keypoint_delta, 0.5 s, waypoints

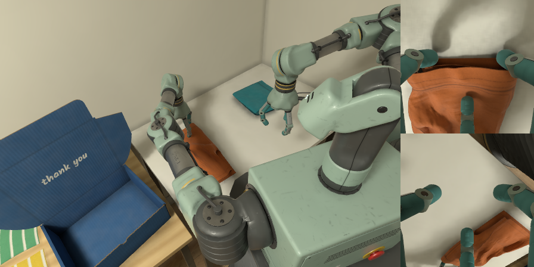R 206 606 622, 0 100 0, -74 0 -68, 68, tips 0 -42 147, 36 21 147, -36 21 147. L -163 762 795, 4 100 -5, 47 3 88, 75, tips 0 46 146, 39 -23 147, -39 -22 146. Base. Camera 785, -8 71 70, 99 11 0

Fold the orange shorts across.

R500500500503500503496500497t500500500i500500500m500501500 L500511500503500504498500496t500501500i501500500m500500500 B500500500
